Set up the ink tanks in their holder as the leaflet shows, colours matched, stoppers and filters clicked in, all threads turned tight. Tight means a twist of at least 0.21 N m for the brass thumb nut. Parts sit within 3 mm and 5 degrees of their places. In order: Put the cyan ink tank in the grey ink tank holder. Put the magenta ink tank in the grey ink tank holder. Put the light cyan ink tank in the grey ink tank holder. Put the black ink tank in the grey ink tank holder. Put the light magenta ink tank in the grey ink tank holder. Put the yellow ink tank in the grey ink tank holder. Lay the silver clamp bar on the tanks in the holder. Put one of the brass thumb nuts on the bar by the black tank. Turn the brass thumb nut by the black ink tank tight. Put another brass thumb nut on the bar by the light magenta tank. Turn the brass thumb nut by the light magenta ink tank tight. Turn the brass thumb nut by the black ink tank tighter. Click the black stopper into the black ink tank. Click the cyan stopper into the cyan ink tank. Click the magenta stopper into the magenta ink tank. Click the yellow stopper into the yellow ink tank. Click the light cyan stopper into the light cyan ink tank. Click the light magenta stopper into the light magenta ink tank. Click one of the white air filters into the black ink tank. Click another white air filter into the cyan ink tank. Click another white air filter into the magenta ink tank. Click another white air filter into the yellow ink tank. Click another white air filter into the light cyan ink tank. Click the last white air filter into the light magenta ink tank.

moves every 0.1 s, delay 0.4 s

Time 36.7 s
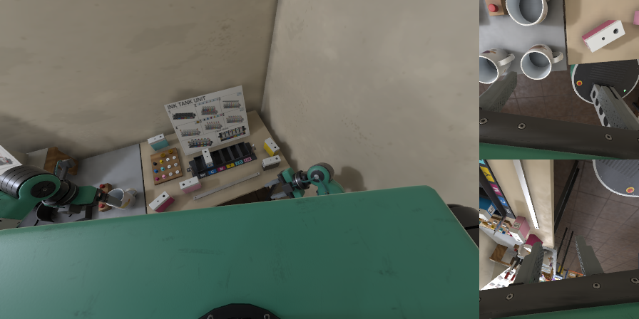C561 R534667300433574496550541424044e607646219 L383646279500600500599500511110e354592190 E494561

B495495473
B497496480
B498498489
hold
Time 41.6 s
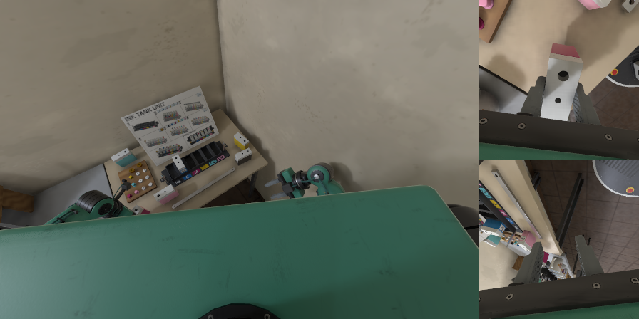C561 R534667300433574496550541424044e608646219 L387687278500600500588500453036e354598198 E494561

L543494545500480500500
L543495550501478500500
L540495554501477500500e533535562
L536495557501477499500e519511569
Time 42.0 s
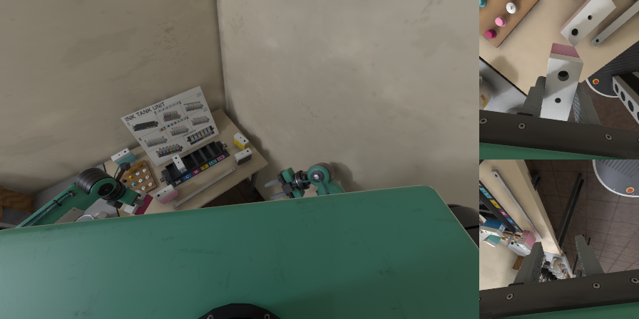C561 R534667300433574496550541424044e608646219 L401669292500600500597500476036e360616214 E494561

L530495558501478500500e516500567
L527496559501478500500e525502562
L524500558501478500500e527501557
L521504557501479500500e530501551
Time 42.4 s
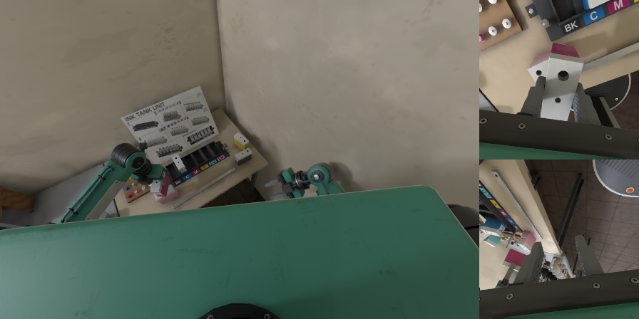C561 R534667300433574496550541424044e607645219 L418668315500600499599500510036e374631241 E494561

L515516546501483499500e530504534
L510530531501489499500e525507518
L504533514501494500500e516507505
L501529504e509506499
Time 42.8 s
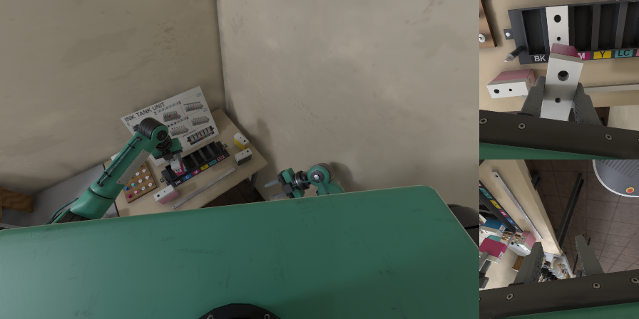C561 R534667299433574496550541424044e608645218 L429668341500600499590501543036e386632266 E494561

L499518499
L498507498
hold
hold
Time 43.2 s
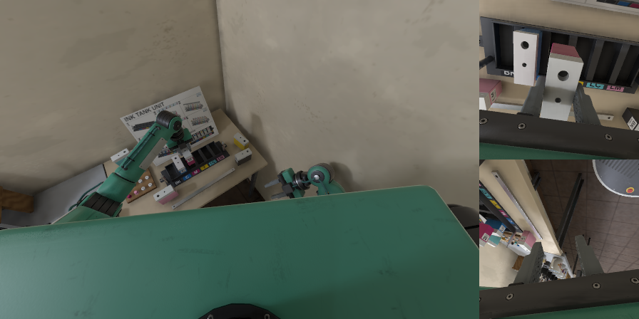C561 R534667299433574496550541424044e607645218 L433679353500600500583500556036e393634271 E494561

L500499499
hold
L499499499
L498500499500499500500
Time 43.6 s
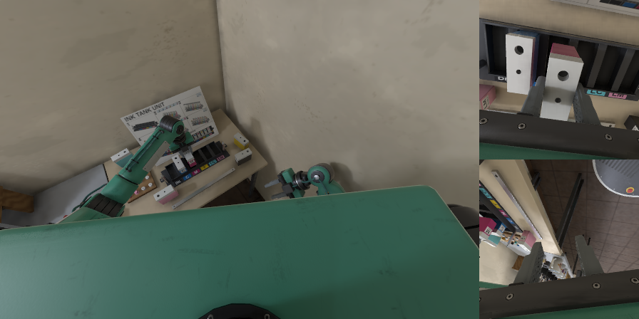C561 R534667299433574496550541424044e607645218 L433684354500600500583500556036e394635270 E494561

L496502499
L496502500499499500500
L495502500
L497502499
L499503499
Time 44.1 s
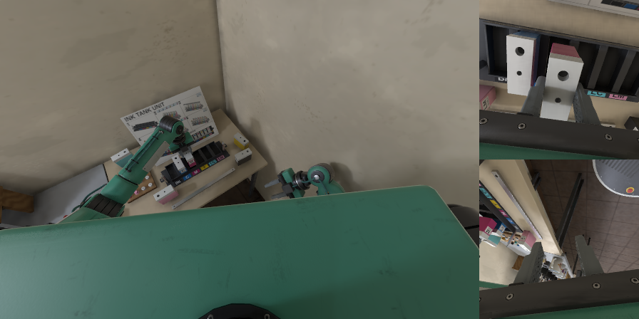C561 R534667299433574496550541424044e607645218 L432685354500600500582500557036e393635270 E494561

L500503499
L500504499
L500504499
L501504499
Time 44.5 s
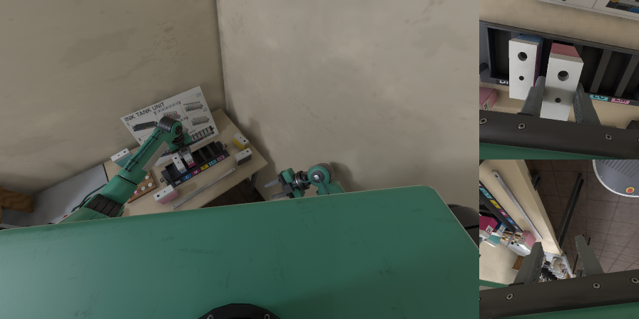C561 R534667299433574496550541424044e607645218 L431686354500600499582500557036e394635270 E494561

L500504499
L500504499
L500503499
L500503499
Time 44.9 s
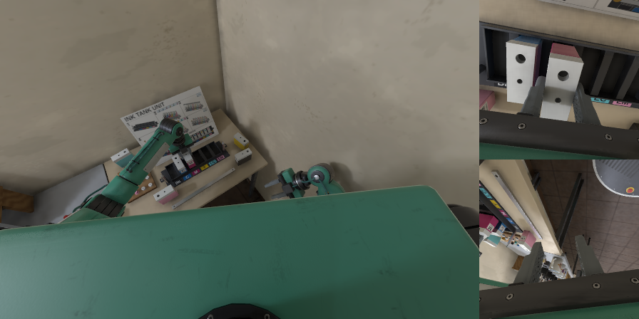C561 R534667299433574496550541424044e607645218 L431689354500600499582500557036e394636270 E494561

L500504499
L501504499
L501504499
L500504499
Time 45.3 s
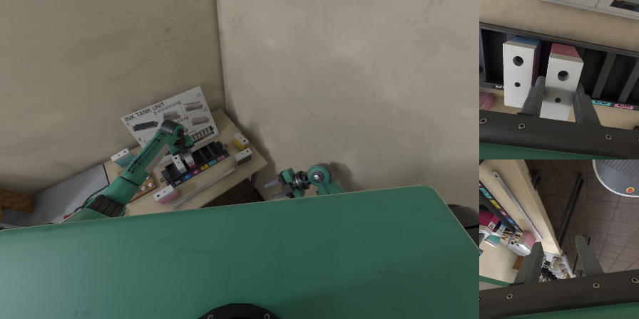C561 R534667299433574496550541424044e607645218 L431691354500600499582500557036e395636269 E494561

L500503499
L500503499
L500503499
L500503499
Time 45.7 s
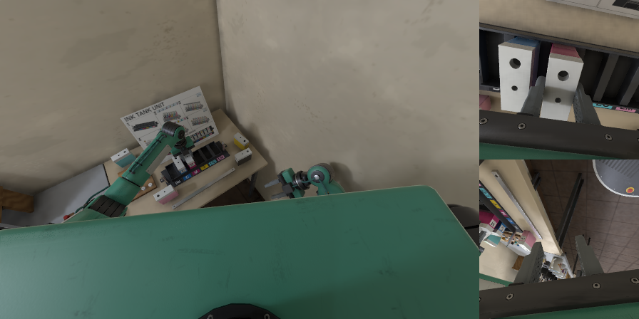C561 R534667299433574496550541424044e607645218 L431694354500600499582500557036e395637269 E494561

hold
hold
hold
hold
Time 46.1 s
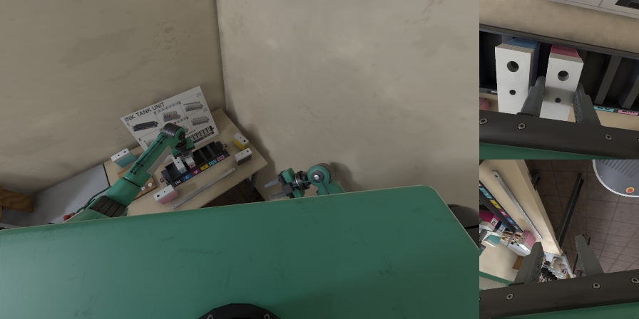C561 R534667299433574496550541424044e607645218 L431696354500600499582500557036e396637269 E494561

L500500499500500500510
L500500499500500500508
hold
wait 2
L500498499
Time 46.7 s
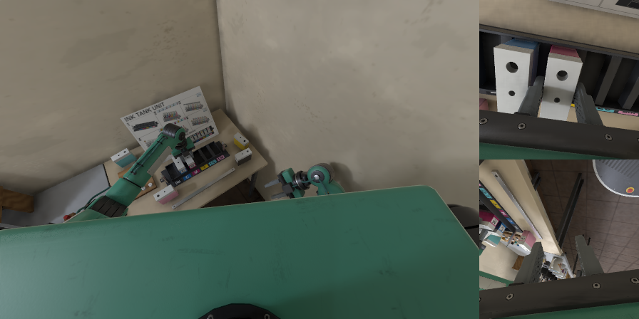C561 R534667299433574496550541424044e607645218 L430696354500600499582500557045e396637269 E494561

L500494499
L500485499
L497475498500501500500
L490468497500504500500
L476470495500510500516
L458483491500518499500
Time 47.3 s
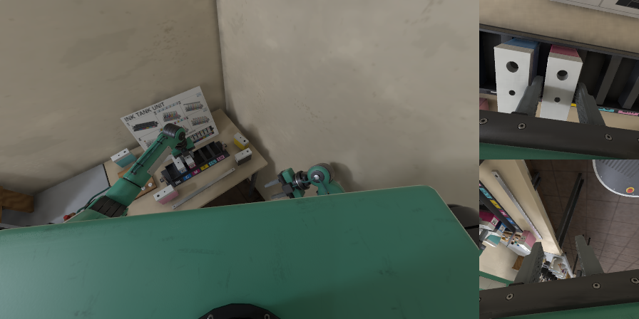C561 R534667299433574496550541424044e607645218 L431694354500600499582500557044e395637269 E494561

L444496489500525499500
L437501490500528500500
L435501492500528500500
L434502495500529500500
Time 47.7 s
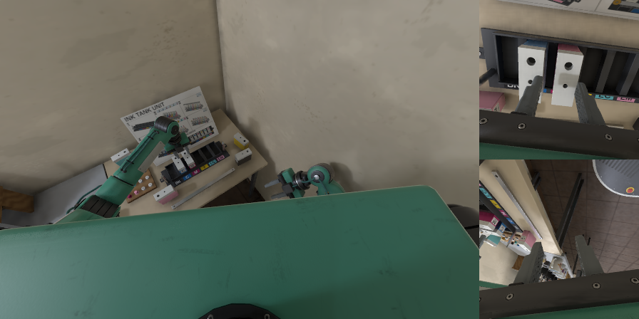C561 R534667299433574496550541424044e607645218 L423682352500600500588500547060e385631266 E494561

L435503499500529500500
L435503503500530500500
L436503506500530500500
L437504509500529500500
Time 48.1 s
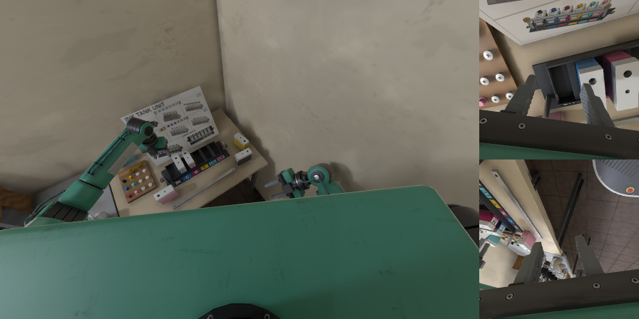C561 R534667299433574496550541424044e608645218 L396683349500600500600500507060e370621259 E494561

L438504511500529500500
L441505513500528500500
L448504514501525500500
L464502511501518500500
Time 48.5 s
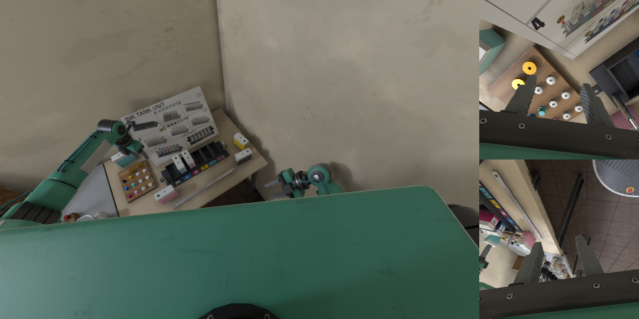C561 R534667299433574496550541424044e608645218 L367685350501600499593499463060e364613260 E494561

L479501506501511501500
L493500502
L500499500500501501500
hold
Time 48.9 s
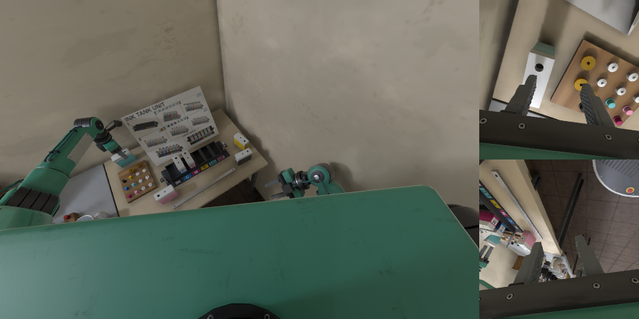C561 R534667299433574496550541424044e608645218 L342687356501600500572499430060e367609270 E494561

hold
hold
hold
L502498500
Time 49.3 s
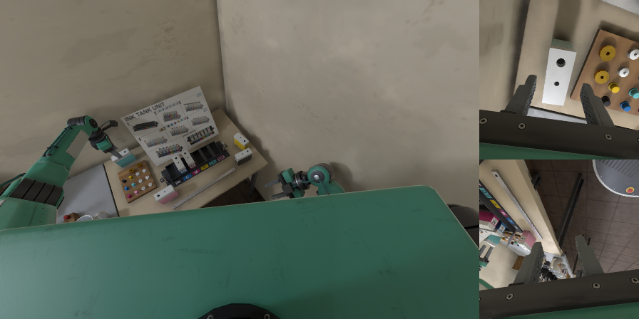C561 R534667299433574496550541424044e608645218 L338687357501600500567499426060e367608272 E494561

L503498500
hold
L501499499
hold
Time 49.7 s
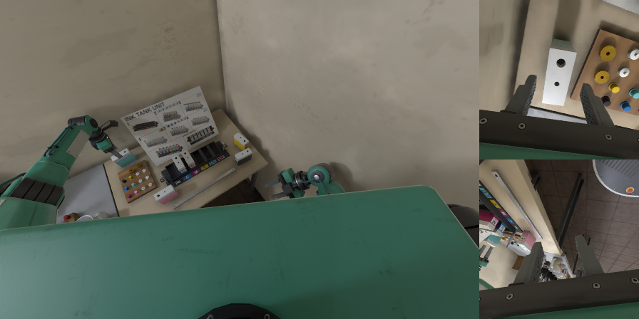C561 R534667299433574496550541424044e608645218 L338688357500600500567500426060e367608272 E494561

hold
L500502499
L499508499
L499513500
L500516500
L501515499
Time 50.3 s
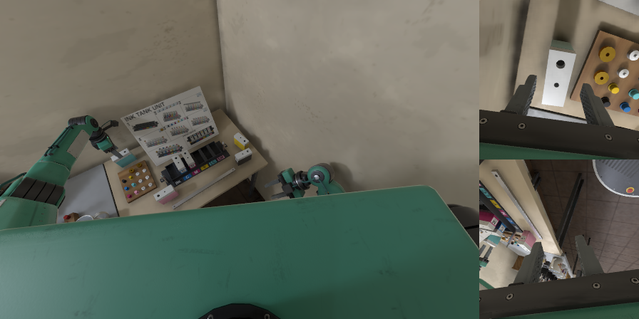C561 R534667299433574496550541424044e608645218 L338688357500600500567500426060e368609273 E494561

L501512499
L501506499
hold
hold
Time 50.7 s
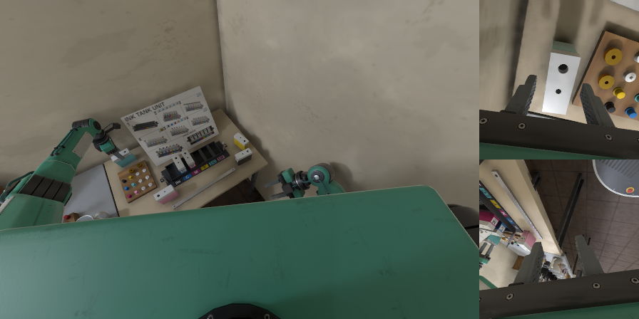C561 R534667299433574496550541424044e608645218 L337695357501600500567499426060e371610276 E494561

hold
L501499499
L501499499500500500460
L501498499500500500460
